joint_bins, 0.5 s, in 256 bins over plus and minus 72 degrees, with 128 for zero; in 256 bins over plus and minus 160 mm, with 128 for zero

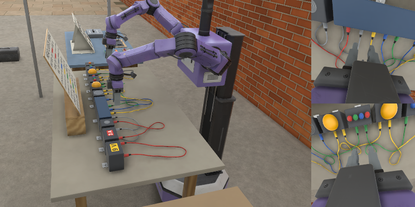R joints 137 36 44 95 -37 -81 61, 560 -210 1016, 17 0 -99, 4 -100 1, 27. L joints 125 27 42 87 -34 -76 63, 565 186 922, 2 0 -100, 4 -100 0, 27. Torso joints 705. Base. Camera 722 1394 1569, -25 -84 -47, -96 26 5

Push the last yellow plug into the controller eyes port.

128 128 128 128 128 128 128 73 155 152 120 146 120 121 126 73 127 128 128 128
